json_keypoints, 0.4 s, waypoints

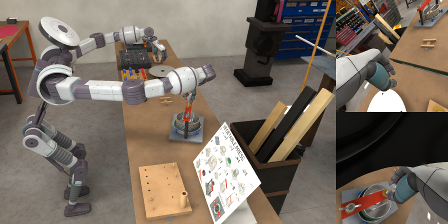R 845 -346 229, 2 2 -100, -32 95 1, 22, tips 21 38 153, 30 80 154, 6 81 154. L 882 415 194, 0 0 -100, -71 71 0, 16, tips 21 -40 153, 30 -76 155, 6 -76 155. Base. Camera 208 -1744 1107, 28 79 -54, 95 -32 3
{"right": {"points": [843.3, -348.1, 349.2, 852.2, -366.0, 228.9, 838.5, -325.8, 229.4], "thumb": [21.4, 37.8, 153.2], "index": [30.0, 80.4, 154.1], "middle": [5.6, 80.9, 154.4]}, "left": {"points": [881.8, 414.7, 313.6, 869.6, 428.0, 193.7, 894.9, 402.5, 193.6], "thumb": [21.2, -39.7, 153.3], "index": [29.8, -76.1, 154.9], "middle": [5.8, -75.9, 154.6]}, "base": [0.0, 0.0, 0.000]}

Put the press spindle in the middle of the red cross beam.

{"right": {"points": [843.1, -348.6, 343.8, 851.7, -366.8, 223.6, 837.6, -325.9, 224.2], "thumb": [21.4, 36.7, 152.9], "index": [29.9, 81.5, 154.0], "middle": [5.8, 82.0, 154.4]}, "left": {"points": [882.4, 414.4, 313.2, 870.1, 427.7, 193.2, 895.4, 402.3, 193.1], "thumb": [21.2, -39.8, 153.3], "index": [29.7, -76.0, 154.9], "middle": [5.8, -76.5, 153.7]}, "base": [-0.1, 0.0, 0.000]}
